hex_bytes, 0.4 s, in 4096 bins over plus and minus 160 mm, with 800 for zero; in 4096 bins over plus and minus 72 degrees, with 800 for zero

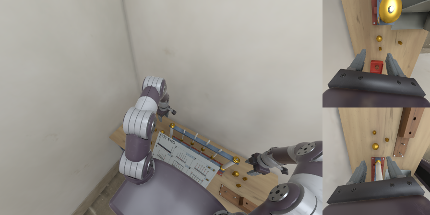R 546 767 171, -1 100 0, -34 -1 -94, 58. L 18 736 527, 1 100 0, -71 1 -70, 58. Base. Camera 973, 0 76 65, 100 0 0

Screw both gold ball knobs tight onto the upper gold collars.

836801B0F8028096FD6117FD805B697FD7FF61C615800800800
